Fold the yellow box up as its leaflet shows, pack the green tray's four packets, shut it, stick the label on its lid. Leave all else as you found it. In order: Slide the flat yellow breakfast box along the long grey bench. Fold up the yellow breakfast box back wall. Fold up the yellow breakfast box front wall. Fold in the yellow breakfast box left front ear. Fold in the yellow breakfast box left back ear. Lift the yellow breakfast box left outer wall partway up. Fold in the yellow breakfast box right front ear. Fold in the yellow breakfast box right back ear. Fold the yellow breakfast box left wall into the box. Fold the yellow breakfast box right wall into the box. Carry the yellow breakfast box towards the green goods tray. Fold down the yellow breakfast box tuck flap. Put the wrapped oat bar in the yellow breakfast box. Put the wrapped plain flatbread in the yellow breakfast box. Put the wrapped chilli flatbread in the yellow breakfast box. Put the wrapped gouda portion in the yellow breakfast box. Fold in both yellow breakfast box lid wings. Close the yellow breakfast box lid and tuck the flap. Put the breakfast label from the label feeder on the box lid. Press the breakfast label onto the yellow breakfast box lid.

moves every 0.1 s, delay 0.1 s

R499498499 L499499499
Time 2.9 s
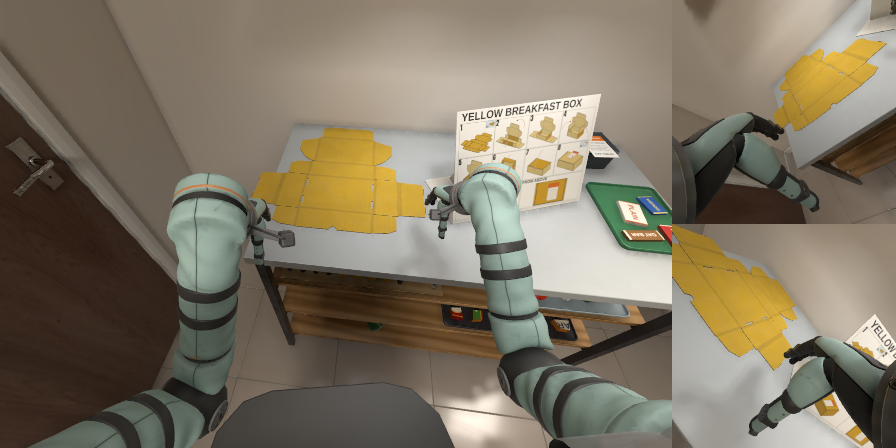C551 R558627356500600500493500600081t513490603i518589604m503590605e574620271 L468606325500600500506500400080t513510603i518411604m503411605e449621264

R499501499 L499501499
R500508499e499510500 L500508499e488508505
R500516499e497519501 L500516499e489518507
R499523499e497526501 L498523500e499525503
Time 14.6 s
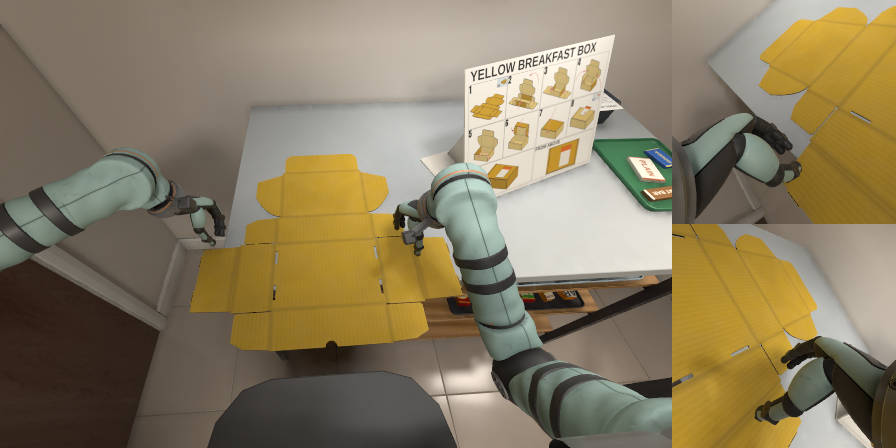C555 R535624328510598485468517593065t513501605i517578606m503578606e572621265 L439625330524588460485463409018t514475603i517446604m504441604e379573267

R455501475506493498500e496499503 L499498512482492472500
R456507476505493497500e493500502 L504502511482492472500
R457511475506493498500e491502499 L506505511482492473500
R458512475508493500500e494501499 L507505510483493474500
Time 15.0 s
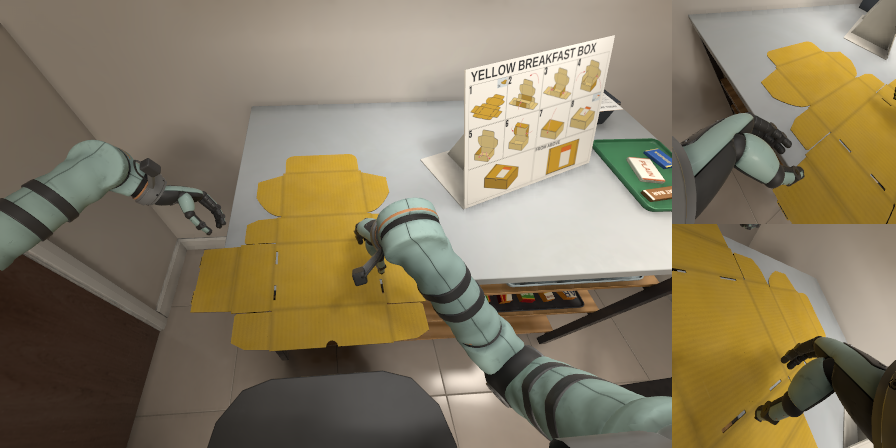C555 R513625316516599498459509591065t513501605i517578606m503578606e568622264 L439623336565551444474446420029t512482605i517440606m504439605e385581272

R467510480507494501500e497500501 L506504508487494479500
R478507486506496501500 L505503505491495485500e518517508
R489503492 L504501502495497492500
hold
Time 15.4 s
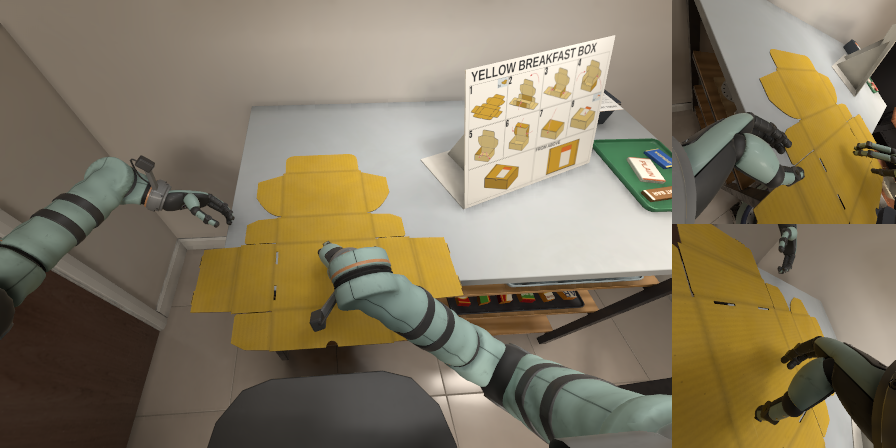C555 R500629309516598509452499588065t513501605i517578606m503578606e566622264 L441625339580519443463441428030t512482605i517440606m504439605e393588275

L501498499500500500500
hold
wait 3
R501499500
R502499500
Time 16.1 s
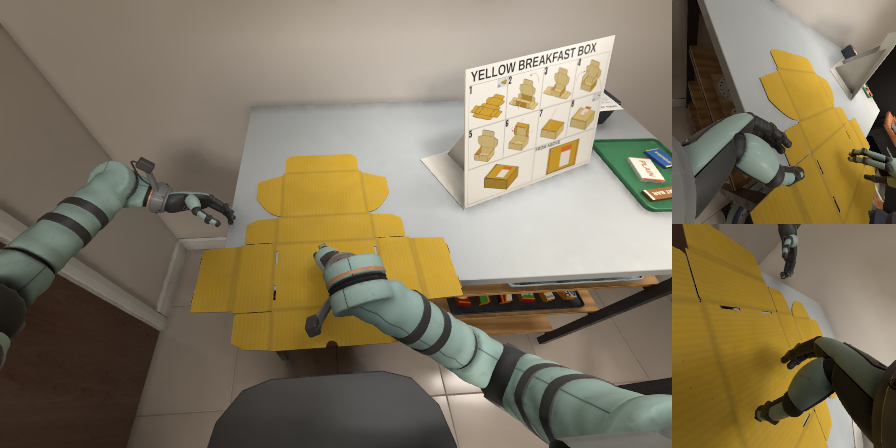C555 R500629309515598509452499588065t513501605i517578606m503578606e566622264 L441625340581518444463441428030t512482605i517440606m504439605e393588275

hold
hold
hold
R502506498500499500500 L502498498
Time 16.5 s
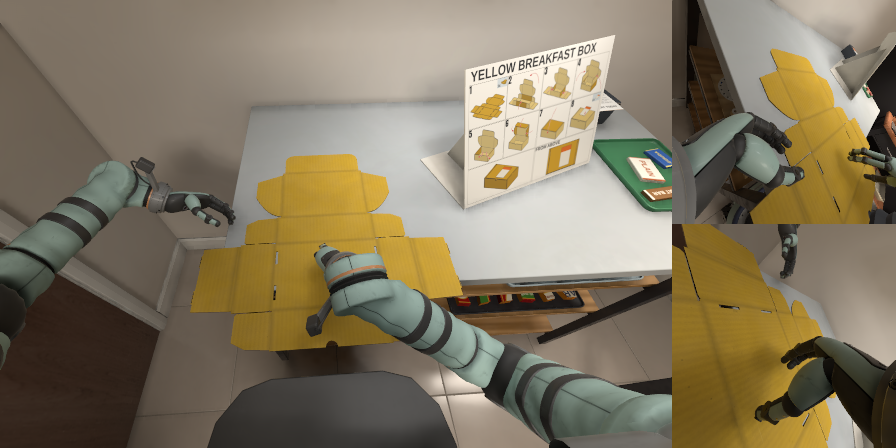C555 R500630309515598509452499588065t513501605i517578606m503578606e567622265 L441625340581518444463441428030t512482605i517440606m504439605e392588275

R503514498 L502499498e503504500
R502513498 L502499498e504506499
R502508499501500501500 L503499498e503505499
R501504498503500501500i501500500 L502499498e502503499
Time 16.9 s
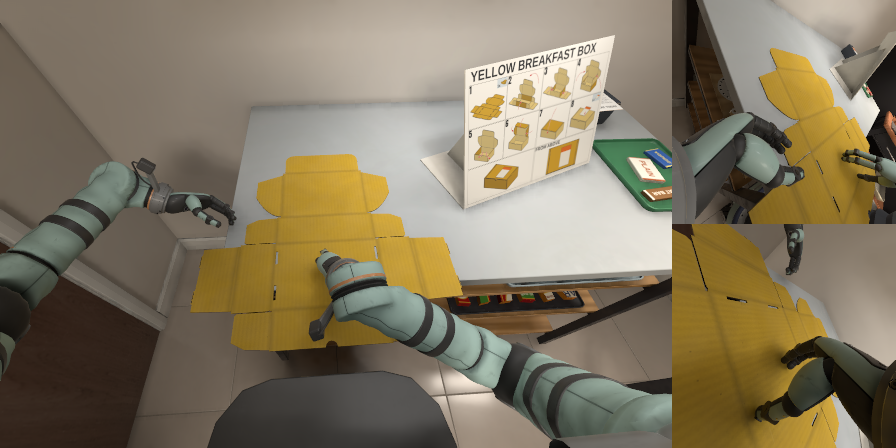C555 R501634309515598510451499587065t512501605i517578606m503578606e570622265 L442625339581518444463441428030t512482605i517440606m504439605e393589275

R501504498506500500500t500501500 L501499498
R501503498509499500500t501510500i501494500m500497499
R502503497512499501500t501518500i501489500m500494499
R502503497514500501500t502520499i501488500m500493499
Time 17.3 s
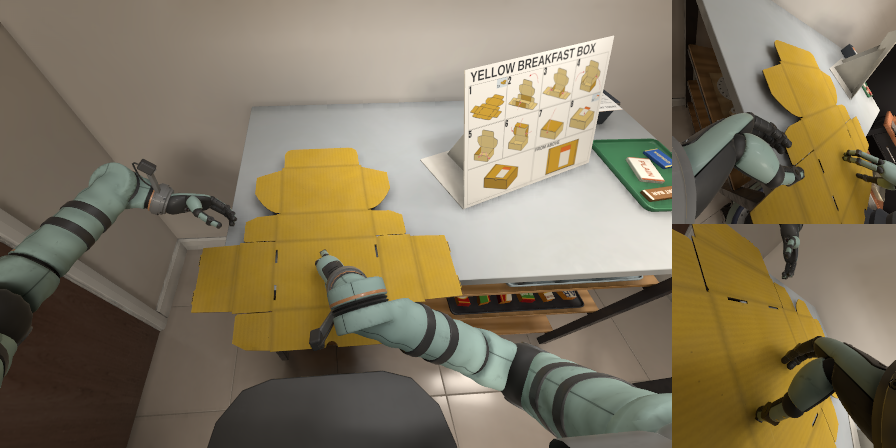C555 R501634309514597520451489587063t512501604i517577605m503577605e573621265 L442625339581518444463441428030t512482605i517440606m504439605e393590274

R502503497514500501500t502514500i500492500m500497500
R502504499512500501500t502505500i500498500m500501500 L501499500
R501504500510500501500t502499500i500503500 L503499501
R501504501507500500500t502497500i500504500m500503500e507496505 L510499501
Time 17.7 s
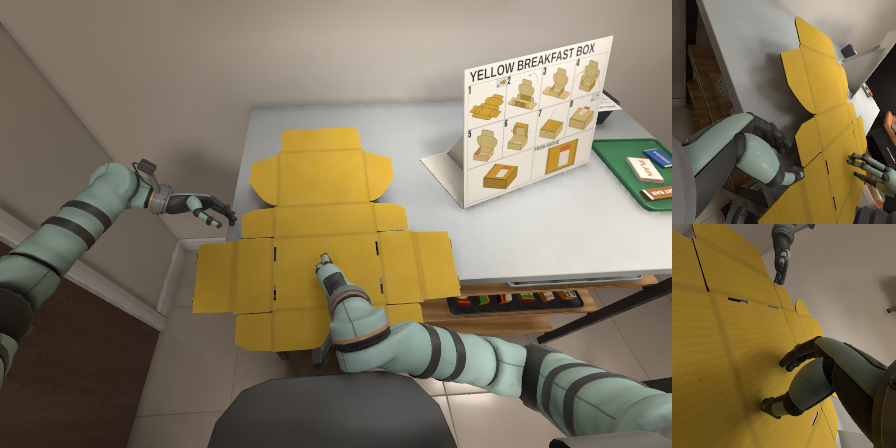C555 R501634308513592538452472583049t511510604i517569605m503573605e577620265 L442625339581518444463441428030t512482605i517440606m504439605e393590275

R501504501504500500500t502496500i500505500 L520500502
Rt502495500i501506500m500502500 L531500502
L537499502
Rt502495500 L538498502
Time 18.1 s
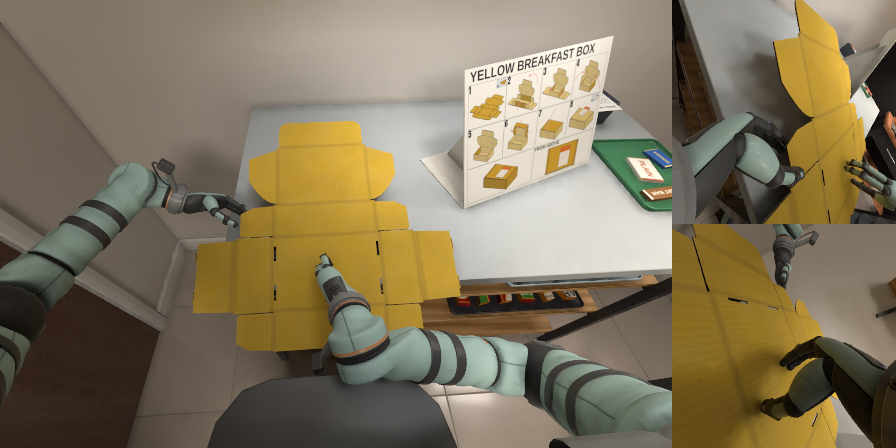C555 R500634308513590542451468581052t510509604i517571605m503576605e579620266 L452625340580518444463441428030t512482605i517440606m504439605e396592276

Rt502494500i501505500m500501500 L536497502
Rt502494501 L528496501
R502503502500500500500 L519494499
R502503502496500500500 L510494498507500501500
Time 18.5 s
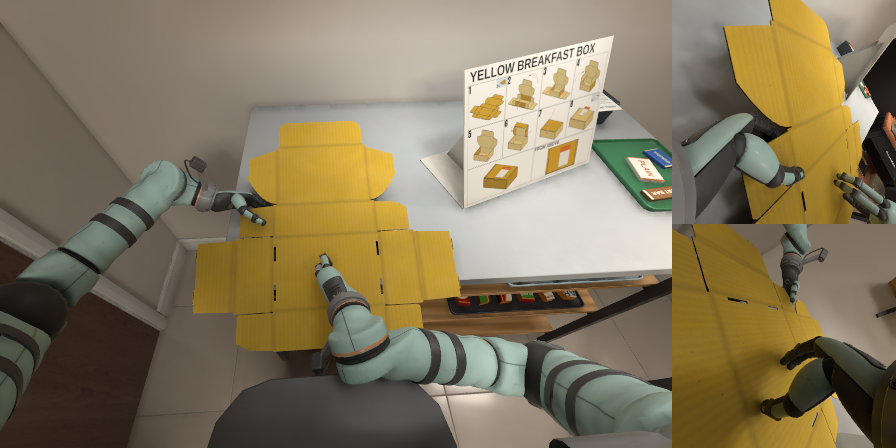C555 R500634308513590542451468582054t511509604i517574605m503576605e578620266 L465624341580518443463441428030t512482605i517440606m504439605e400594278

R502504503492500500500t502494500 L503496497515500501500
R501504503489500499500 L501499497520500501500
R501504503487500499500 L501501497522500501500i501501499
R501504504486500498500 L501502495519500501500i501502499
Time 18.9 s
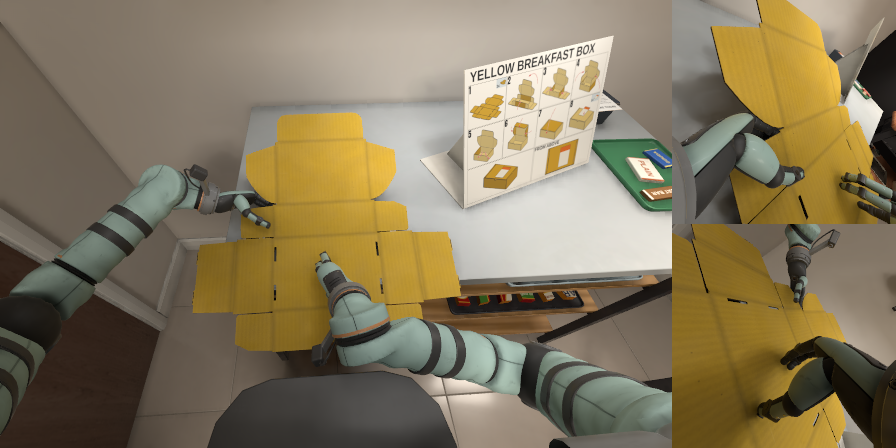C555 R500634309512594531451478584059t512504605i517575605m503577605e577620265 L467624340580532449464458417031t512482605i517438606m504439605e398596274

R502505505485500498500t500498500i501503501m500501501e488502502 L502501494515501501500
R502506504485501498500i502504501e488502502 L502498493507506501500i501504500
R502507503487501497500i502505500 L503495492500512500500i501506500
R502507503490500497500 L504489489499515500500i501508499
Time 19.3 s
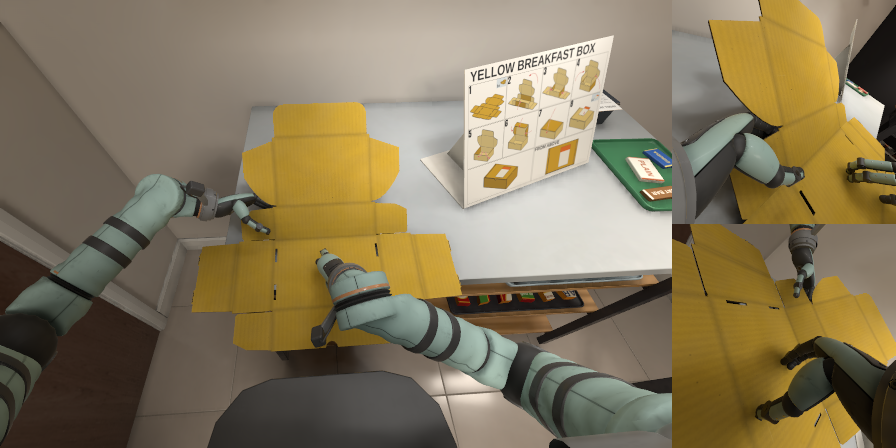C555 R500633309513598513451495587062t512501605i517574606m503578605e573621266 L467625338577542451460472413033t512482605i517434606m504439605e397599270

R502507502494500498500i502506500 L505486484500516500500i501509499
Ri502507500 L504488482500517500500i501509499
Ri502508500 L502492482500519500500i501509499
Ri502508499 L501497483499521500500i500507499
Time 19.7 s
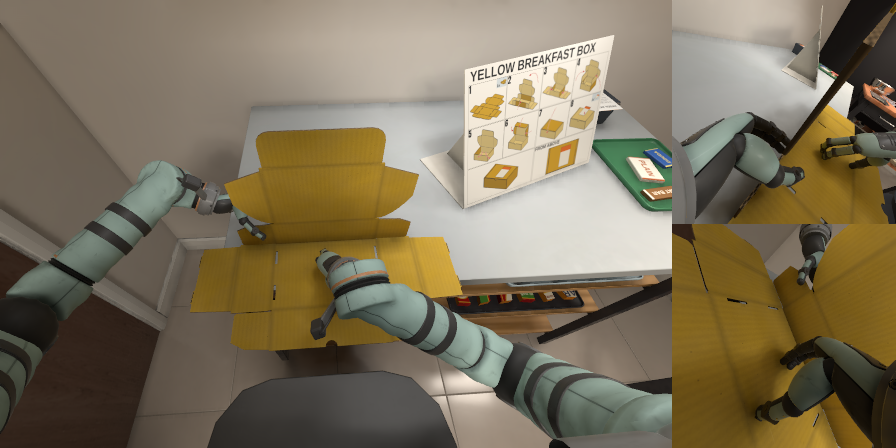C555 R500634309513599508451499587062t512501605i518575606m503578606e570622265 L467621330561541432438471427031t512482605i518440605m503438606e398595275

Ri502508499 L501501486498522500500m500502500
Ri502508499 L502503490498518501500i499500500
Ri502509499 L502502493498513501500i500496501m500505500
L501502494499508500500i500495501m500505499
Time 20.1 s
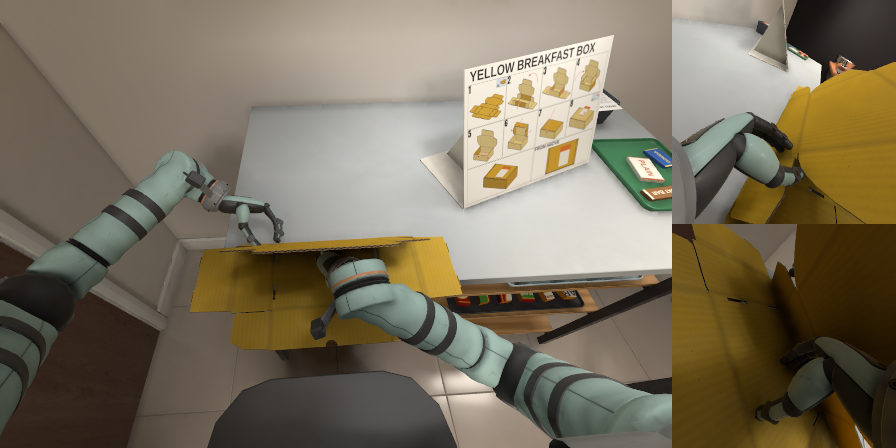C555 R500634309513599508451500587063t512501605i518575606m503578606e570622265 L467622325542540419422470445029t512482605i518444605m503437606e402593280

Ri502510499 L500502495m500505499
L499499500500495500500m500505499
L499496505501488500500
L499495509501483500500
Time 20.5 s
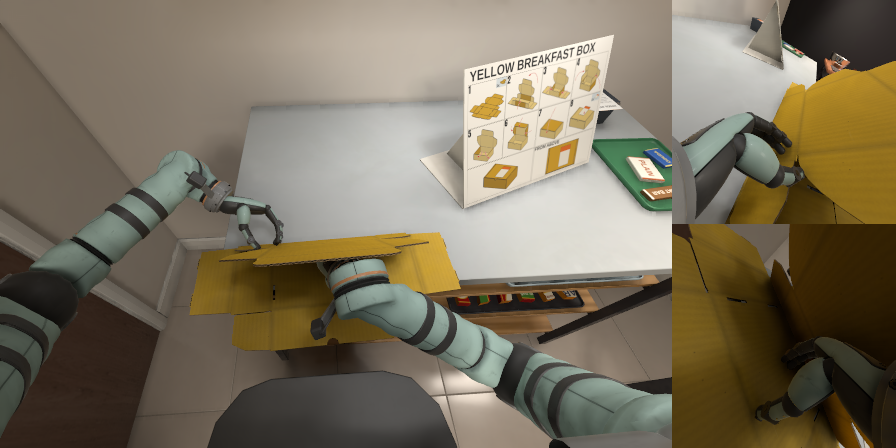C555 R500634309513599508451500587065t512501605i518579606m503578606e570622265 L467622325543540419422470444029t512482605i518440606m503441605e403593281

L499496512501480500500t501500500
L499499515501479500500m500499501
Ri501504499 L497502517501480500500m500498501
Ri501502499 L488506516500483500500m500498501
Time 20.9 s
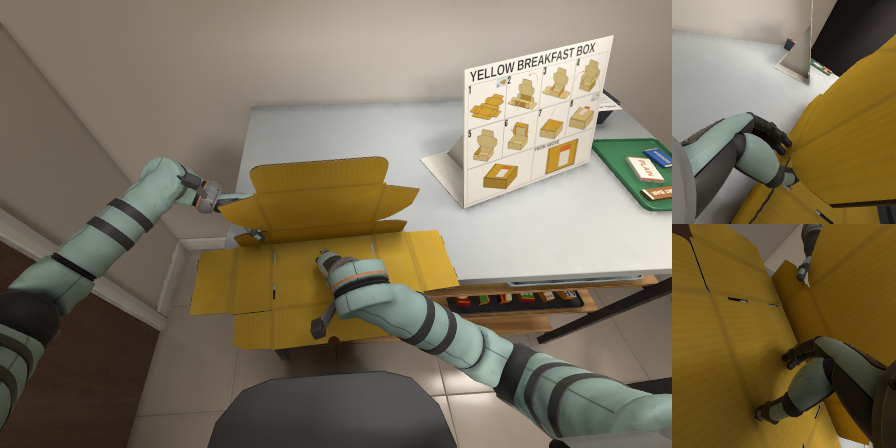C555 R500634309514599508451500587066t512501605i518582605m503578606e570622265 L467621332565542437443472423029t513482605i518440606m503441605e397596274

Ri501501499 L477508513499487500500m500498500
Ri501500500 L465507509499492500500
R501502500i501499500 L459504505
R501494500499499499500i500498500 L465499502500499500500
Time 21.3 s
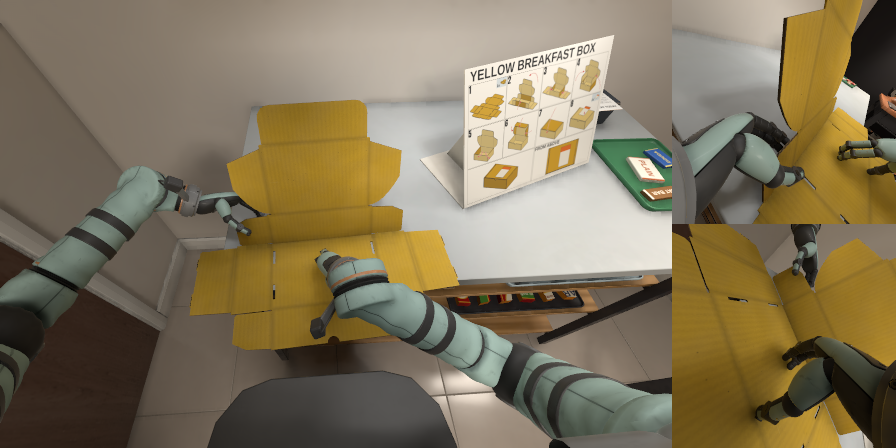C555 R500634309514599508451500587066t512501605i518582604m503577605e570622265 L456624336573541445453471417030t513482605i518439606m503439605e395596271

R501485502500495500500i500497501 L473493498
R502483506500487501500i499497501 L470487491504500503500
R503488509498480502500i499497501 L466483484508499507500
R503492511496477502500 L473484474515498513500
